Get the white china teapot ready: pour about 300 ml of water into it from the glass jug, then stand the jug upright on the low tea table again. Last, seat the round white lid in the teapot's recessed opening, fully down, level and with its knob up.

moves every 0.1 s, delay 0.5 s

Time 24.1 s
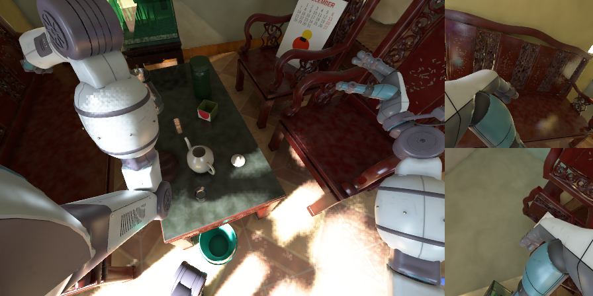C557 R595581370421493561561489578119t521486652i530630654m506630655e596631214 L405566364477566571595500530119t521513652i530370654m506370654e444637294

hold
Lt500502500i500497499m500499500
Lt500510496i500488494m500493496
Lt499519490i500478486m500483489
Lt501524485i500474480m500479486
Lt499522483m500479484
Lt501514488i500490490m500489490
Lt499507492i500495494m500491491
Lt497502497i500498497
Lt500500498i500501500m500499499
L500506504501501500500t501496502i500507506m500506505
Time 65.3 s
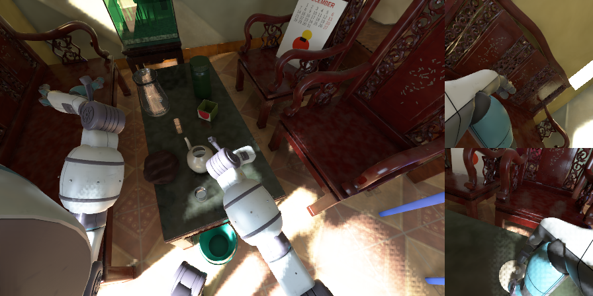C557 R519682354487594532593500536019t521531653i523586655m509554593e556642226 L372602383471520594596500530119t521525645i530359646m506358648e405643239

Rt500504500i501495500
Rt500504500i501495500
Rt500504500i500500499
R500501500t500505500i500501500
Rt500503499i500495499m500500499
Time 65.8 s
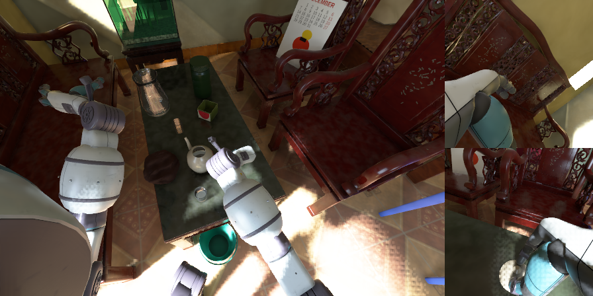C557 R518681354487594532593500536013t521535653i523582655m509554593e556642226 L372602383471520594596500530119t521525645i530359646m506358648e405643239

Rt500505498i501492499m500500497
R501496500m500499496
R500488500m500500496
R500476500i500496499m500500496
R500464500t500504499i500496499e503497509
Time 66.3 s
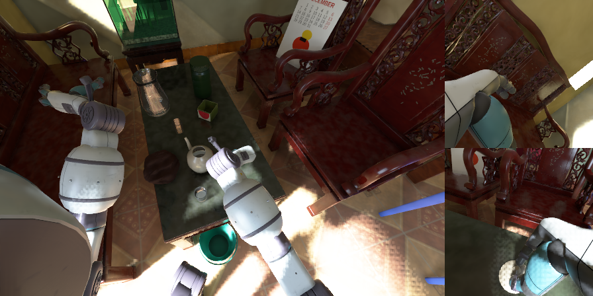C557 R519681354487594532593500536009t522538654i523580655m509554593e556642227 L372602383471520594596500530119t521525645i530359646m506358648e405643239

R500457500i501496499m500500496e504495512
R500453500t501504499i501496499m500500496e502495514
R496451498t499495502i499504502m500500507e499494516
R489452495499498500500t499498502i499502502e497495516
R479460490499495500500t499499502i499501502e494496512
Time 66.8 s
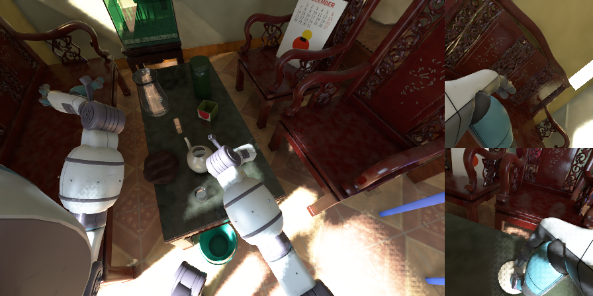C557 R519678354487594532593500536002t522542652i524574654m509554589e556642227 L372602383471520594596500530119t521525645i530359646m506358648e405643239

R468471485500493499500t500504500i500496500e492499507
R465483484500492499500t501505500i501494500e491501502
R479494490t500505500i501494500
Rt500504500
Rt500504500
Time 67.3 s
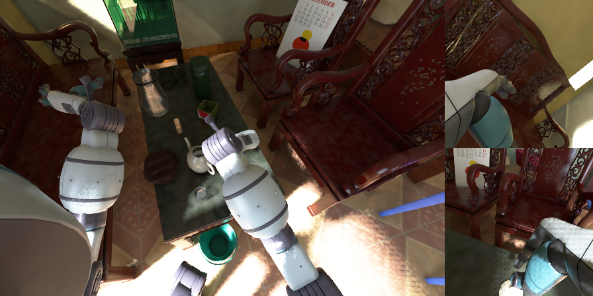C557 R518654353487594532593500537000t522544652i524572654m509554588e557640234 L372602383471520594596500530119t521525645i530359646m506358648e405643239

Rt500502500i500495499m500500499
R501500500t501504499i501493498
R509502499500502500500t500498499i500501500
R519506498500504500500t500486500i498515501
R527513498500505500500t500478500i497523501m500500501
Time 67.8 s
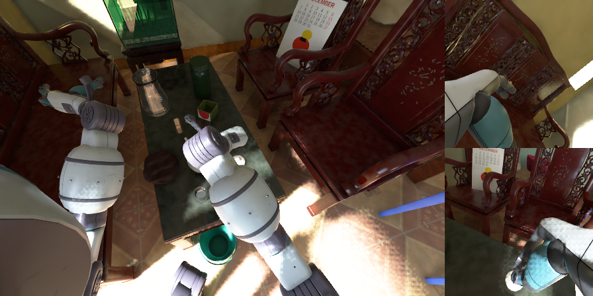C557 R505643347485594531589499546000t521547653i525567656m509554593e554640235 L372602383471520594595500530119t521525645i530359646m506358648e405643239

R530520498500505500500t500480500i497523499e515503485
R525528500500505500500e513503485
R519534501500504500500i499507499e508503485
R509535502e503504487
R504534503500501500500i500501500e500503490
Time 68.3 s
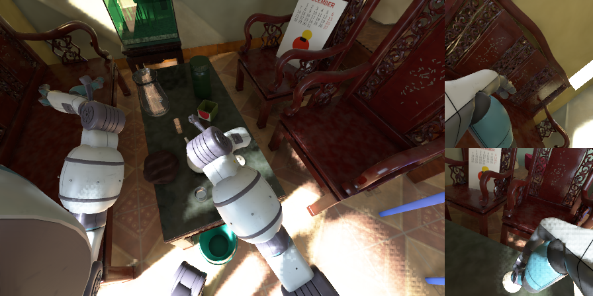C557 R509644347486594531590500543000t521545653i525567656m509554592e555640234 L372602383471520594596500530119t521525645i530359646m506358648e405643239

R500528503e498502493
R499521502e499502495
R499511501
hold
hold
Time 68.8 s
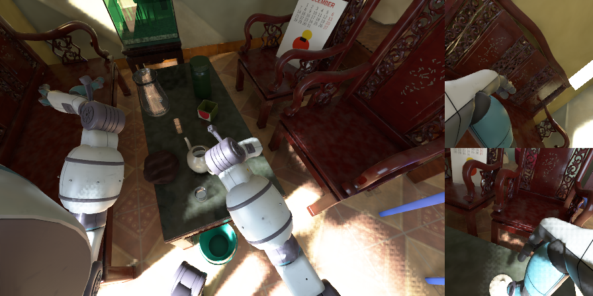C557 R520659347488594532593500537026t521526653i522590655m509554593e560642226 L372602383471520594596500530119t521525645i530359646m506358648e405643239

R500500500
R500502500t500502500i500497500
R500507503t500505500i500495500
R499513505i500495499m500500499
R499519507t500501500i500498500
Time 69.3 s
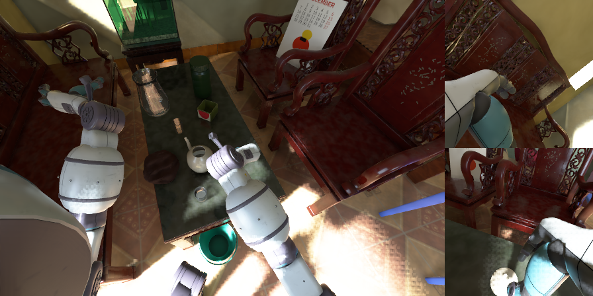C557 R520668348488594532593500536027t521525653i522590655m509554593e559642224 L372602383471520594596500530119t521525645i530359646m506358648e405643239

R498522507t500501500i500499500e498500501
R499520507t500503499i500496499e499499502
R499516506t500501500i500499500m500500501e498500501
R499513504t500502500i500497500m499500500e498500501
R498510503t501506499i501494499m500500497
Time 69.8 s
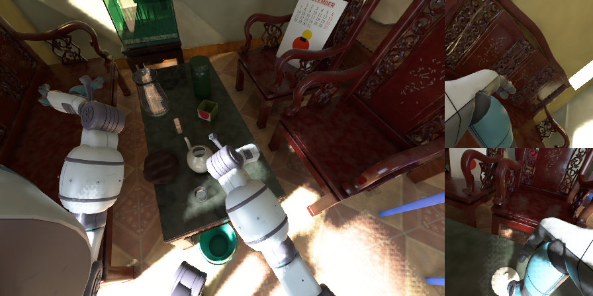C557 R520670349488594532593500536022t521528653i522587655m509554593e558643224 L372602383471520594595500530119t521525645i530359646m506358648e405643239

R499505502t500500501i500501500m499500500
Rm500500501
Rt499498501i499504501
Ri499503501
Rt500501499i499500500
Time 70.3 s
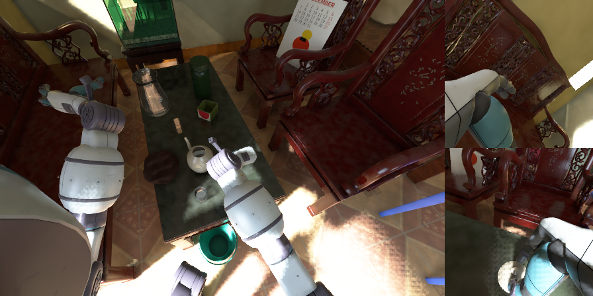C557 R519681352488594531593500536018t522531653i523584655m509554593e557643225 L372602383471520594595500530119t521525645i530359646m506358648e405643239

Ri501495500
Ri501493500
Ri500498500
Rt500507499i500495498m500500498
Rm500500497
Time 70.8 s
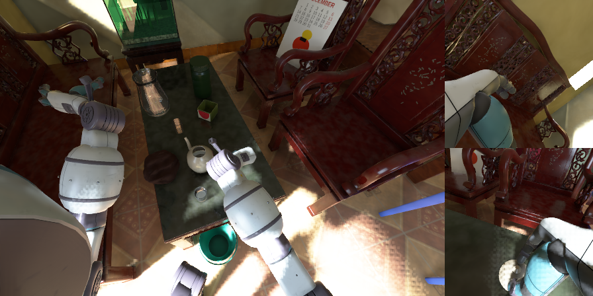C557 R519682353488594532593500536019t522531654i522586655m508554593e557643226 L372602383471520594596500530119t521525645i530359646m506358648e405643239

Rt501508499i501494499m500500496
Rm500500496
Rt500507499
hold
Ri500495499m500500499
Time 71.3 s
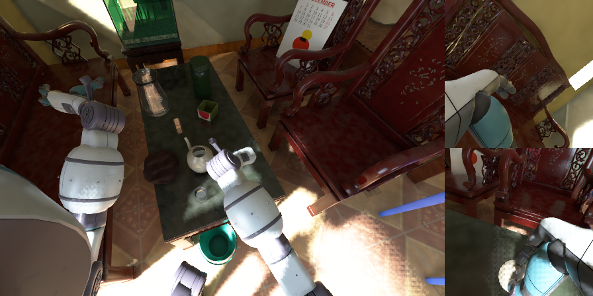C557 R519682353488594532593500536018t522531653i523584655m508554593e557643226 L372602383471520594596500530119t521525645i530359646m506358648e405643239

hold
R500500500i501494499
R500499500
hold
R500500500
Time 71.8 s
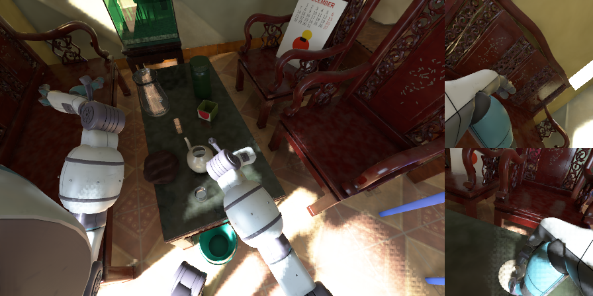C557 R519682353488594532593500536014t522534653i523582655m509554588e557643226 L372602383471520594596500530119t521525645i530359646m506358648e405643239

R500499500i500497499
hold
Rt500502500
Rm500500498
Rm500500497
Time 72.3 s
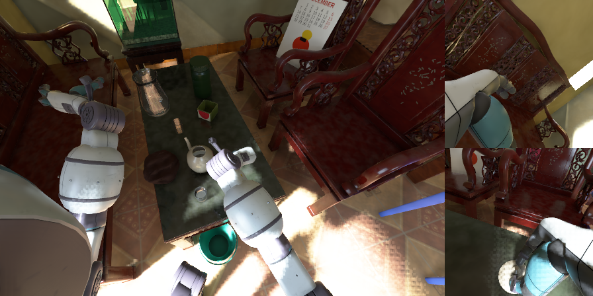C557 R519681353488594532593500536010t522537652i524579655m509554587e557643226 L372602383471520594596500530119t521525645i530359646m506358648e405643239

hold
Rm500500498
hold
R500500501m500500499
hold
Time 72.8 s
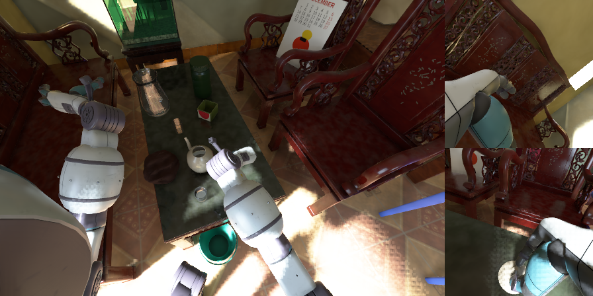C557 R519681353488594532593500536007t522538652i524577654m509554587e557643226 L372602383471520594596500530119t521525645i530359646m506358648e405643239

R500500502
hold
hold
hold
hold
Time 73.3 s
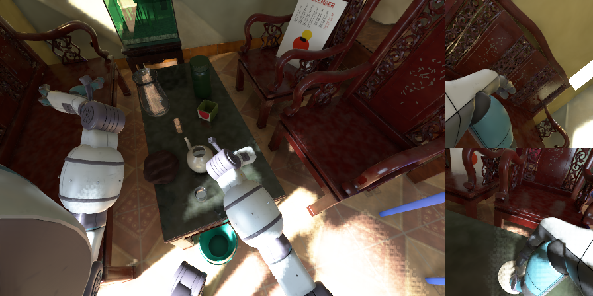C557 R519681353488594532593500536007t522538652i524577654m509555583e557643226 L372602383471520594596500530119t521525645i530359646m506358648e405643239

hold
hold
Rt500498500i500502500m500500503
Rt499496501i499505501m500500506
Rt500495501i499506501m500500505
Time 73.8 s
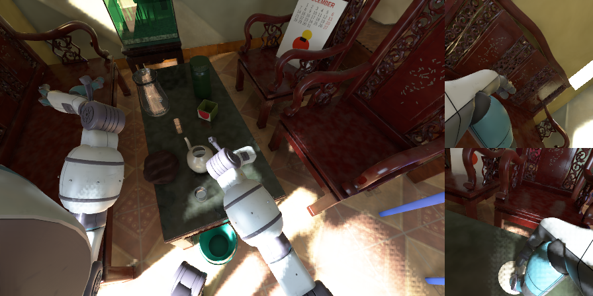C557 R519681353488594532593500536006t522539652i524576654m509555583e556642226 L372602383471520594596500530119t521525645i530359646m506358648e405643239

R499500501
R499500502t500498500m500500503
R499500502
Rm500500503
Rm500500503
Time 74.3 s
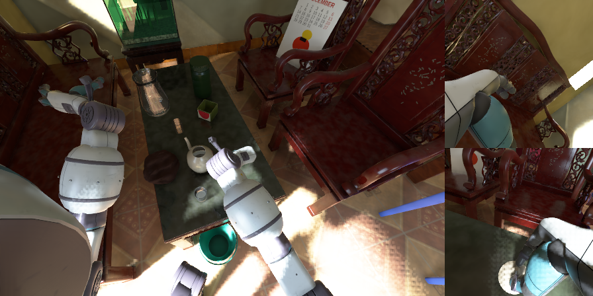C557 R519681353488594532593500536009t522537653i524578654m509554586e556642226 L372602383471520594596500530119t521525645i530359646m506358648e405643239

hold
hold
Rt500503500i500497500
Rt500505500i501495500
hold
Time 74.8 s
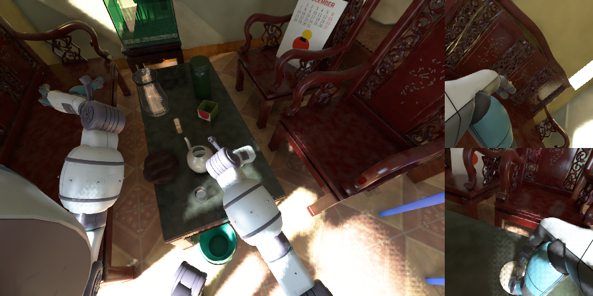C557 R519681354488594532593500536014t521534653i523583655m509554591e556642226 L372602383471520594596500530119t521525645i530359646m506358648e405643239

Rt500504500i501495500
Rt500499500i500499500
R500500501t500505498i500494498m500500498
Rm500500497
Rm500500496
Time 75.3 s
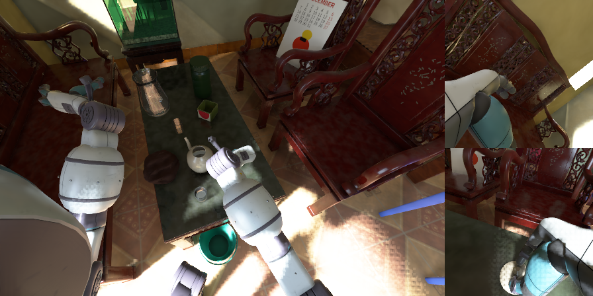C557 R519681354488594532593500536011t521536653i523580655m509554593e556642226 L372602383471520594596500530119t521525645i530359646m506358648e405643239

Rm500500496
hold
Rm500500498
hold
R500500500
